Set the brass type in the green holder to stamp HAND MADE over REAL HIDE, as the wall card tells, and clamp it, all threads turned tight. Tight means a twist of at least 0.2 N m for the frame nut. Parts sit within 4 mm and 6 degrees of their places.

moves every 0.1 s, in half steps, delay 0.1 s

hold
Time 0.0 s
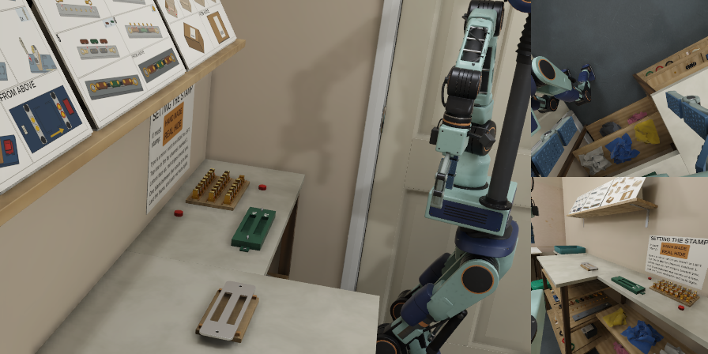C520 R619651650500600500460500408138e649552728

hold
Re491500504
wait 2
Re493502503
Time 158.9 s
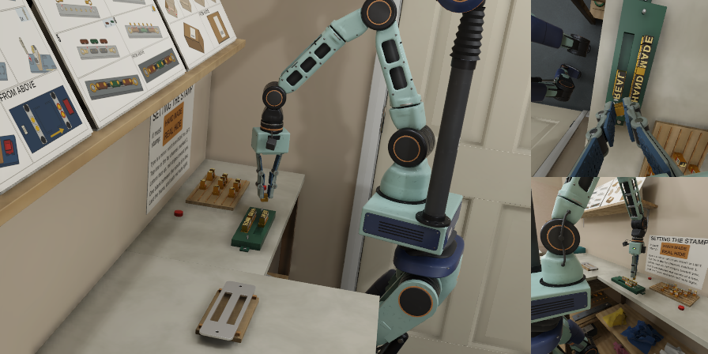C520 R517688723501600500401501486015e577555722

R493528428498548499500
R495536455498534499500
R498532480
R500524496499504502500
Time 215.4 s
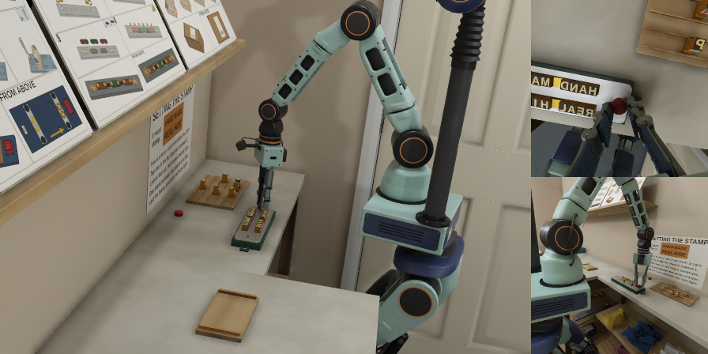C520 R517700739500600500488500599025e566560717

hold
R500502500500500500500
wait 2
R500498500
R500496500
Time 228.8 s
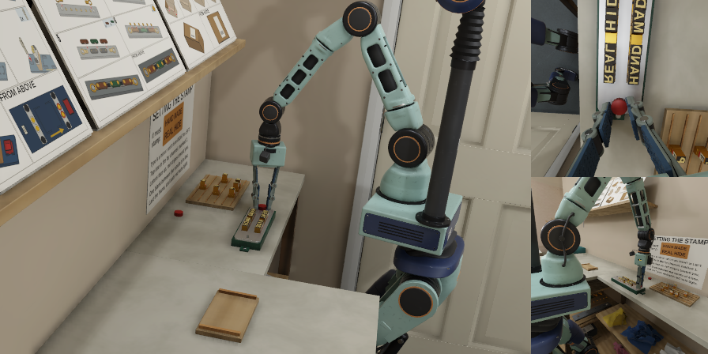C520 R517701739500600499400500496025e569561729

R504500500501616498500
R504500500501614498500e492500474
R503500499501614498500
R503500499501614498500
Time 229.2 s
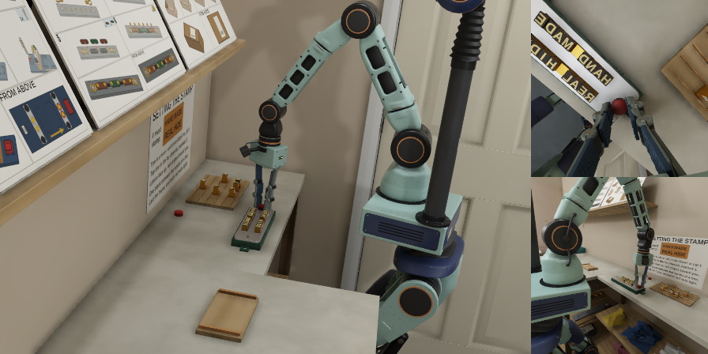C520 R517701739500600500433500574025e567560723

R503500499501612498500
R503498499501574498500
R503498499500530500500
hold
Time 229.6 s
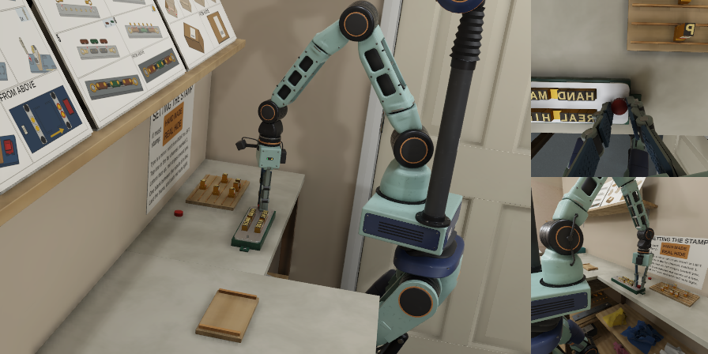C520 R517701739500600500492500600025e565561717

hold
R503498499499498497512
hold
R500500500
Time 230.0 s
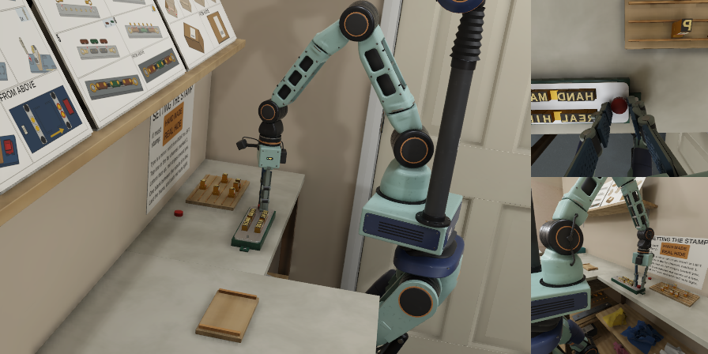C520 R518701739501600500494501600038e565561717

hold
R499500502500480500500
R499500502500438500500
R499502502500404500500
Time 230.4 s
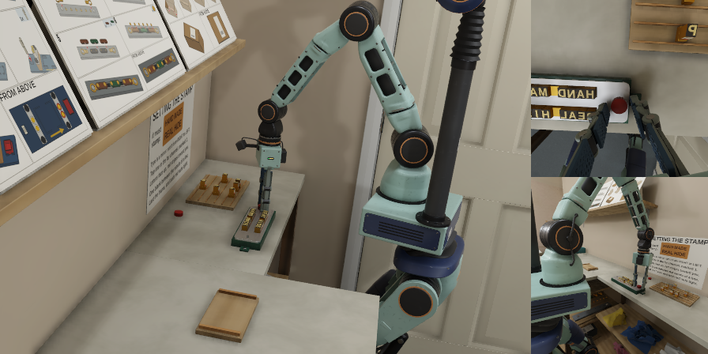C520 R517701739501600500481501598037e565561717

R497500501499390502500
R497500501499386502500e512498538
R499500502500386500500
R499500502500386500500
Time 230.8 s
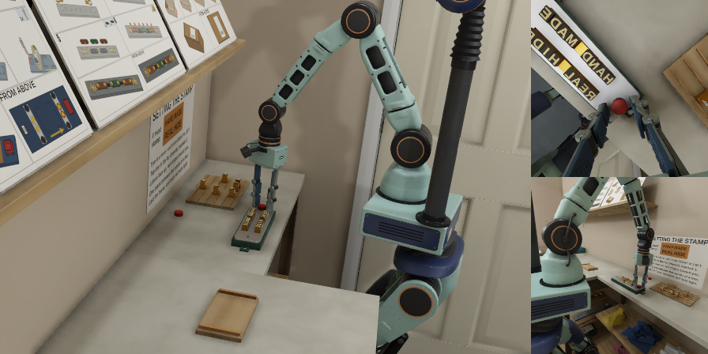C520 R517701739501600500415500553037e567560723

R497500501498386499500
R498500499498388499500
R498500499500384500500
R501500498499386502500
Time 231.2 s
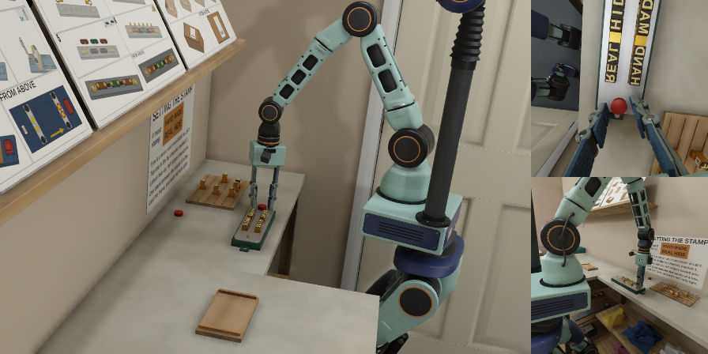C520 R516701739501600500405501470037e568561730

R500500500498386499500
R500500500498384499500e508508540
R498500499500384500500
R501500498500388500500
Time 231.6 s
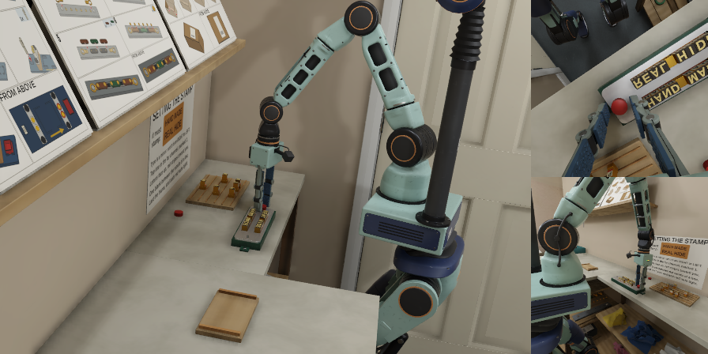C520 R516701739501600500462500408037e570562737

R499500497498386499500
R500500500498386499500
R500500500499386502500e512512542
R502500497499384502500
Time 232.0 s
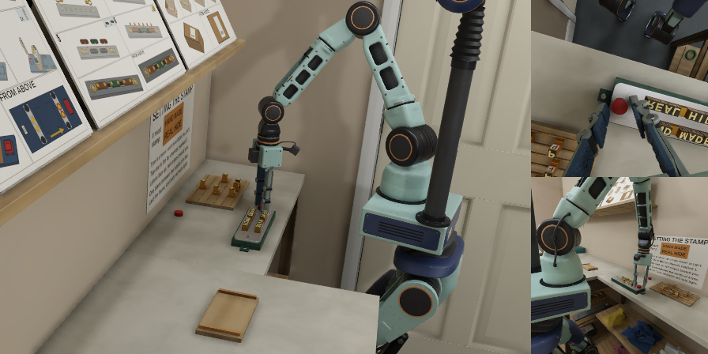C520 R516701739501600500545500411037e572564744

R501500498500386500500
R501500498500386500500
R500500500498384499500
R502500501498384499500e512526550
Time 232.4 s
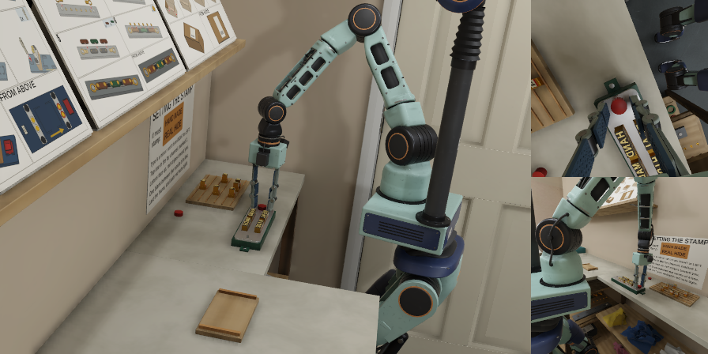C520 R517701738500600500597500476037e575567753

R502502501500386500500
R503502499500386500500
R503500499500384500500
R501500503497404501484e513530543
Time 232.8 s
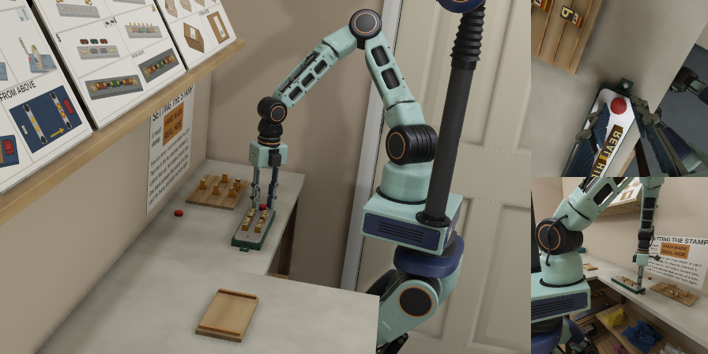C520 R517701738501600500581499558037e577572762

R500500500497448501500
R500500500500486500500
hold
hold
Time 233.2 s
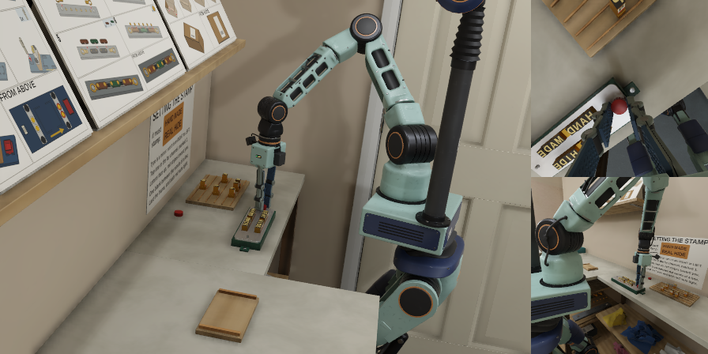C520 R517701739500600500557500582026e578576768

R500500500500502500495
R500500500500518500500
R500500500500562500500
R500500500501600498500
R500500500501612498500e487474459
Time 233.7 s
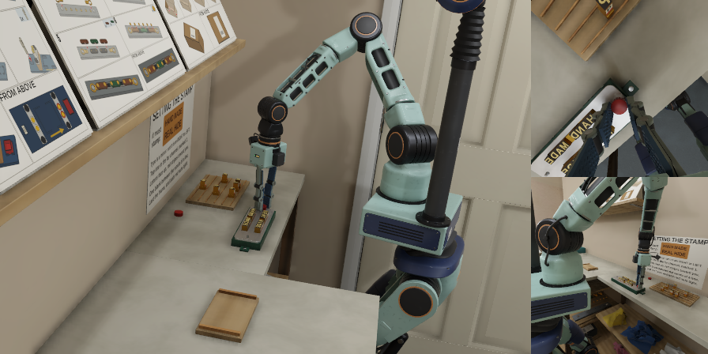C520 R517701738500600499573500569025e578574765

R500500500503614499500
R500500500503614499500
R500500500501616498500
R499500502501614498500
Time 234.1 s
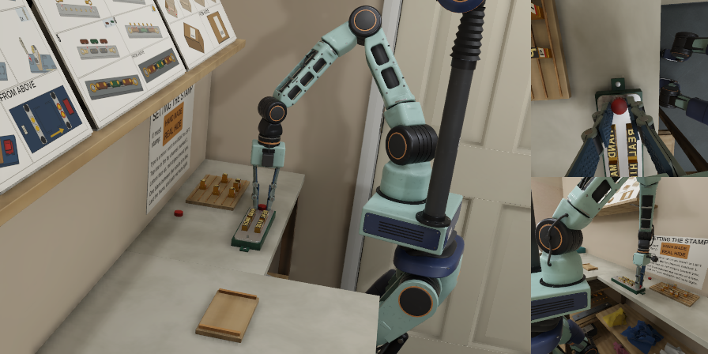C520 R516701738500600499598500479025e575567754

R499500502501612498500
R499500502501614498500e490488463
R501500503501614498500
R501500503501616498500
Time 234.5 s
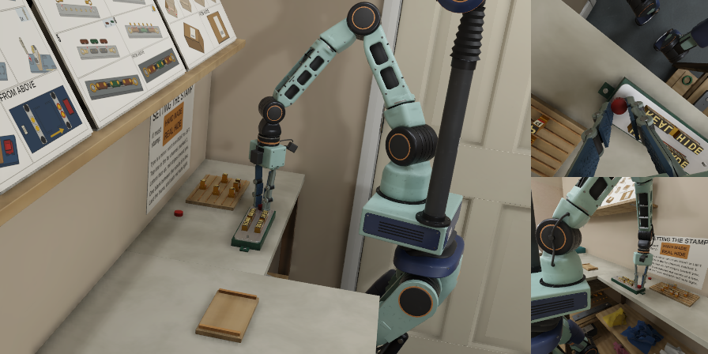C520 R516701739500600499549499413025e573564745

R502500501501616498500
R502500501501614498500
R502500501501612498500
R502500501501614498500
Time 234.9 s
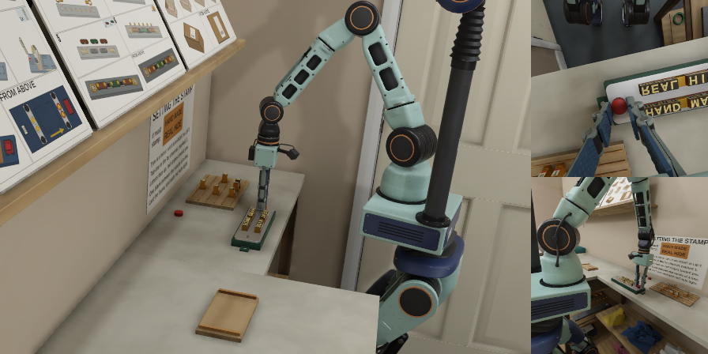C520 R516701739501600499465499406025e570562737

R502500501503616499500e493494470
R503500499503612499500
R503500499501614498500
R503500499501612498500
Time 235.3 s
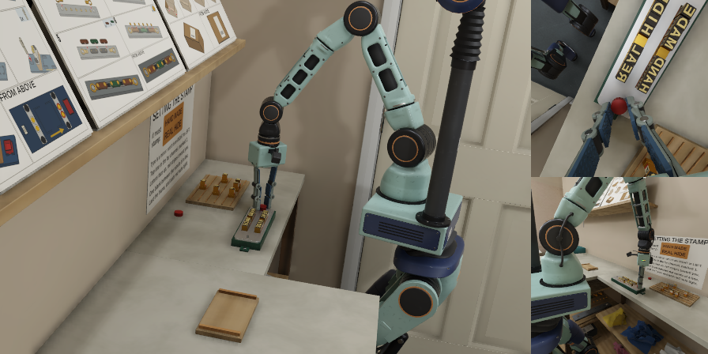C520 R516701739500600500410500456025e569561732

R503500499501614498500
R503500499501616498500
R503500499501614498500
R501500498501614498500
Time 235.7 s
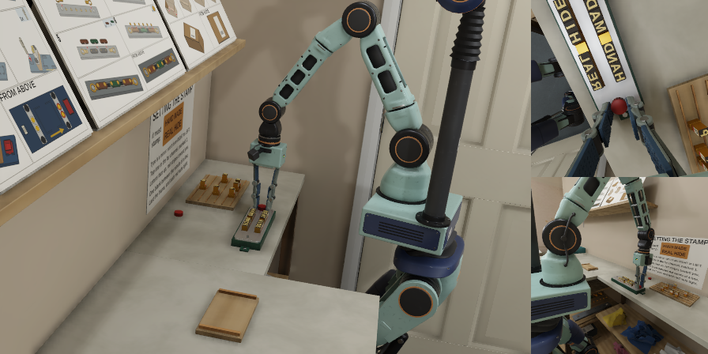C520 R517701739500600499408500539025e568560725

R501500498501616498500
R501500498500614500500
R501500498500596500500e494500480
R501500498501552498500
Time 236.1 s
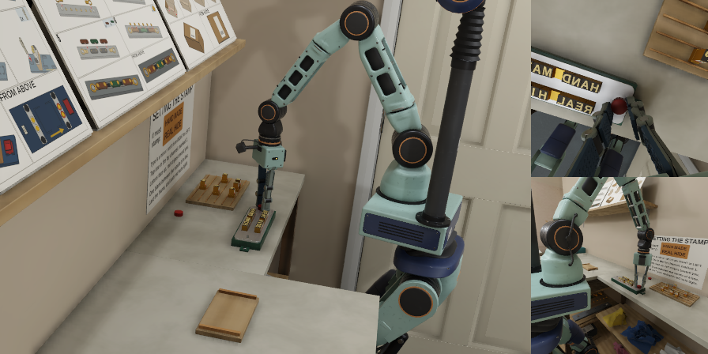C520 R517701739500600500470501595025e566561718

R500500500501516498500
R500500500500502500500
hold
hold
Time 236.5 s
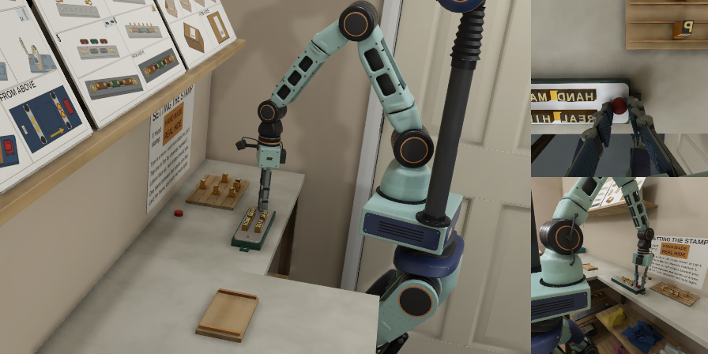C520 R517701739501600500493500600025e565561717

R500500500500500500512
hold
hold
hold
R500500500500482500500
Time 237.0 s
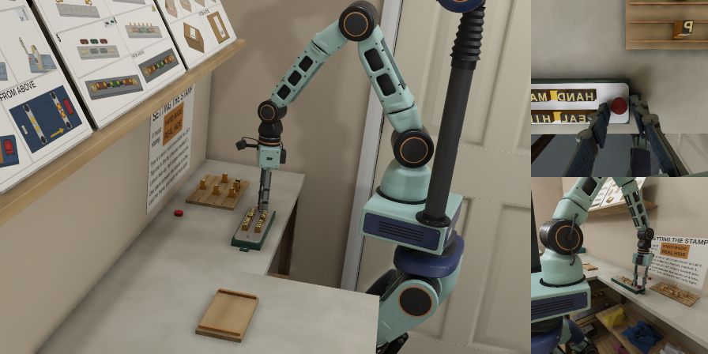C520 R517701739501600500493500600038e565561717

R500498500500440500500
R501498503500404500500
R499500502500392500500
R499500502499388502500
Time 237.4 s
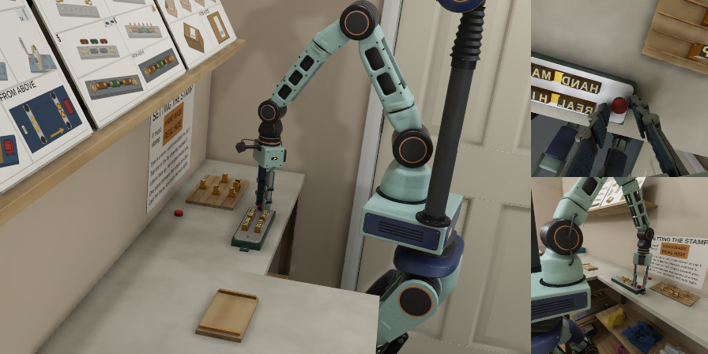C520 R517701739501600500455500589038e566560720

R497500501497390501500
R499500502498388499500
R497500501500388500500e510502534
R498500499500390500500
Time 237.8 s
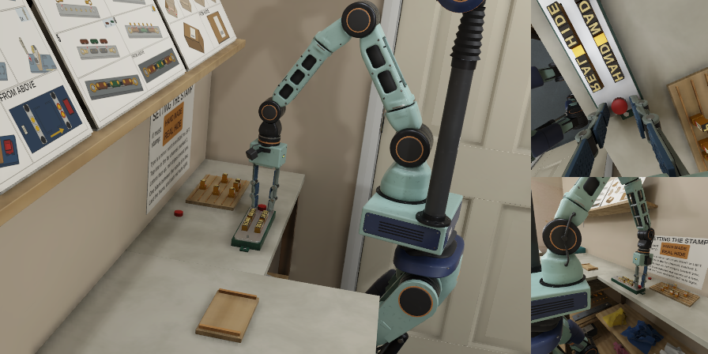C520 R517701739501600500403501525037e567560726

R500500500500390500500
R498500499498392499500
R501500498498388499500
R498500499499388502500
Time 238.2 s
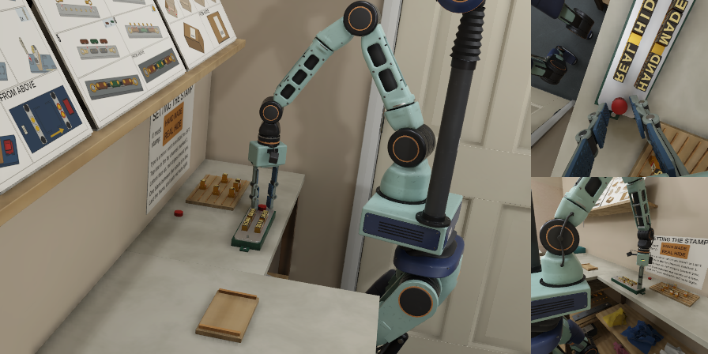C520 R517701739501600500416501446038e569561733

R498500499499390502500e510508537
R498500499500390500500
R500500500500390500500
R502500497498390499500
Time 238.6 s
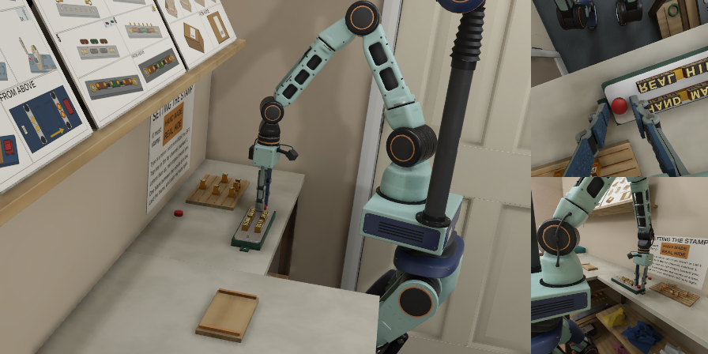C520 R516701739500600500495500400038e572563742

R501500498498390499500
R500502500500390500500
R501502498500390500500e509516543
R501500498500408500463
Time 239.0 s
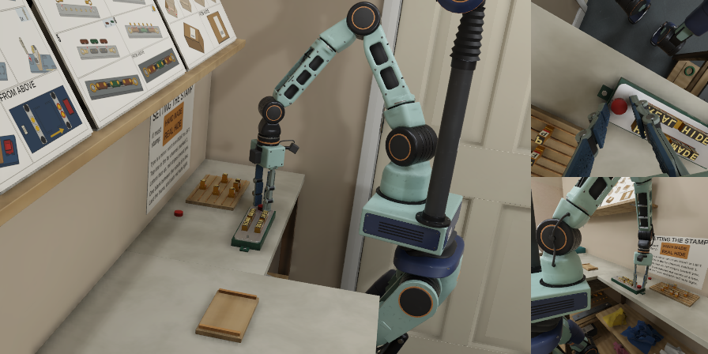C520 R516701739501600500571500429038e574566750

R502500501500448500500
hold
hold
hold
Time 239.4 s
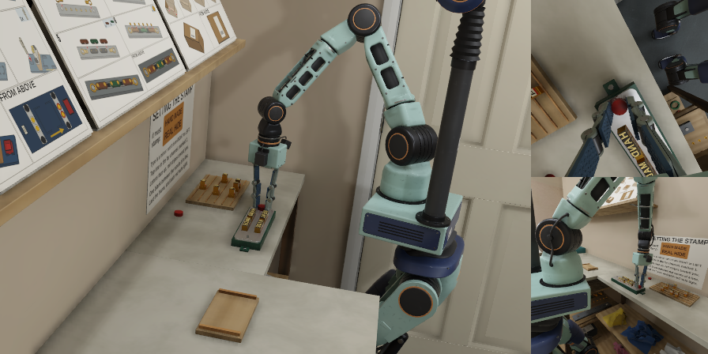C520 R517701739501600500590500457026e574567752

hold
R501500498498520499500
R501500498500564500500
R498500499500602500500
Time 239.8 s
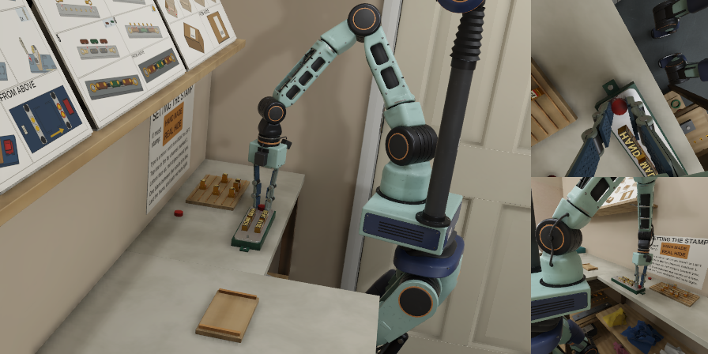C520 R517701739501600500587500451025e574566752

R500500500500616500500
R500500500500620500500
R500500500500622500500
R499500502501618498500
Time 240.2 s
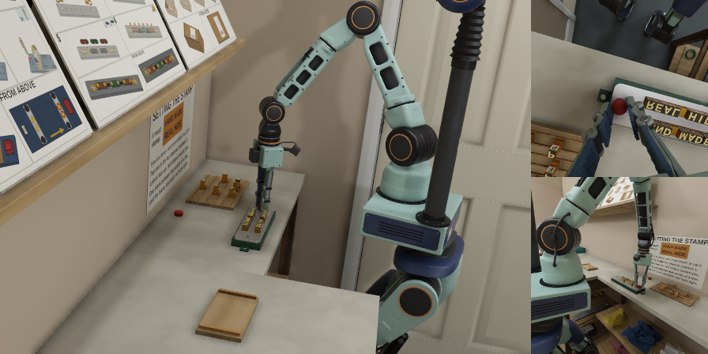C520 R516701739500600500513500401025e572563741

R499500502501618498500e490494470
R501500503500618500500
R501500503502618501500
R502500501503618499500
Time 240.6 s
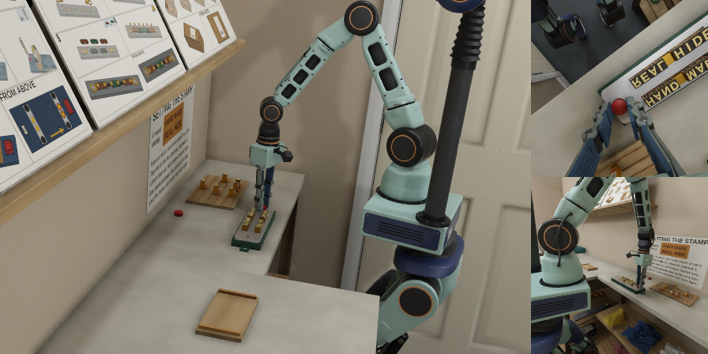C520 R517701739501600499439500421025e570562736

R502500501503620499500
R502500501501610498500
R502500501501584498500
R502500501501562498500
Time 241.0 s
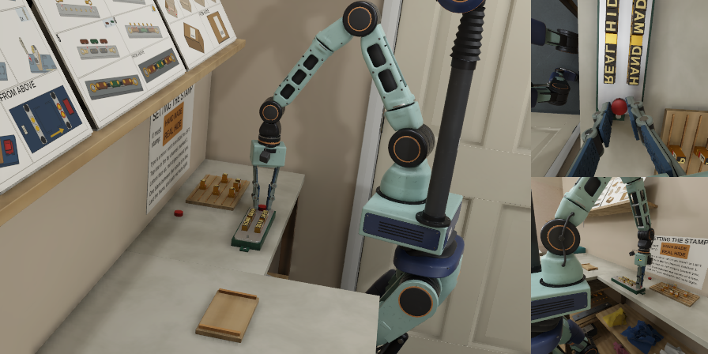C520 R517701739500600499400500495025e568561729

R502500501501556498500
R503500502501546498500
R502500501501524498500
R502500501501508498500
